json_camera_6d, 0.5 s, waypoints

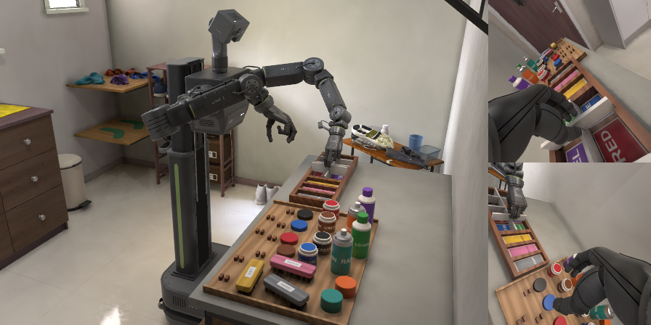R 114 -75 1399, 0 93 37, 100 -1 1, 44, tips 13 11 104, 20 67 105, 5 68 105, -8 34 55, -18 33 50. L 337 5 1749, -4 94 34, 35 -31 89, 16, tips 12 -25 105, 20 -54 106, 5 -54 105, -9 -34 54, -18 -33 48. Base. Camera 734, 0 -93 -37
{"right": {"position": [0.114, -0.075, 1.399], "rotation": [-0.013, -0.373, 0.928, 1.000, -0.005, 0.012], "gripper": 0.044, "thumb": [0.013, 0.011, 0.104], "index": [0.020, 0.067, 0.105], "middle": [0.005, 0.068, 0.105], "ring": [-0.008, 0.034, 0.055], "little": [-0.018, 0.033, 0.050]}, "left": {"position": [0.337, 0.005, 1.749], "rotation": [-0.937, -0.153, 0.314, 0.347, -0.308, 0.886], "gripper": 0.016, "thumb": [0.012, -0.025, 0.105], "index": [0.020, -0.054, 0.106], "middle": [0.005, -0.054, 0.105], "ring": [-0.009, -0.034, 0.054], "little": [-0.018, -0.033, 0.048]}, "base": [0.000, 0.000, 0.000]}

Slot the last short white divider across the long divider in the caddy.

{"right": {"position": [0.114, -0.075, 1.399], "rotation": [-0.013, -0.373, 0.928, 1.000, -0.006, 0.012], "gripper": 0.043, "thumb": [0.013, 0.011, 0.104], "index": [0.020, 0.067, 0.105], "middle": [0.005, 0.068, 0.105], "ring": [-0.008, 0.034, 0.055], "little": [-0.018, 0.033, 0.049]}, "left": {"position": [0.348, -0.002, 1.756], "rotation": [-0.918, -0.147, 0.367, 0.395, -0.339, 0.854], "gripper": 0.016, "thumb": [0.012, -0.025, 0.105], "index": [0.020, -0.054, 0.106], "middle": [0.005, -0.054, 0.105], "ring": [-0.009, -0.034, 0.055], "little": [-0.018, -0.033, 0.050]}, "base": [0.000, 0.000, 0.000]}
